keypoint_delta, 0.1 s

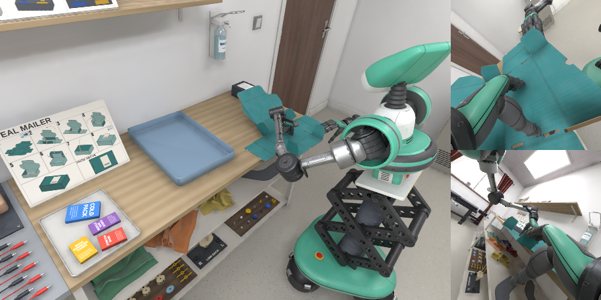R 618 864 1294, -70 63 -35, -56 -78 -28, 96, tips 16 -12 123, 20 104 125, 4 106 126, -13 107 122, -28 104 102. L 369 848 1242, 2 100 2, -69 3 -72, 96, tips 15 12 123, 21 -106 124, 4 -107 125, -13 -107 122, -28 -104 102. Base. Camera 1643, 3 61 79, 100 -5 0

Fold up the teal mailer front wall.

R470498475499499498500498500i501502499m500500500r500500500l500500500 L500514502505497501493501490t501496501i500500500m498501502r500500500l500500500
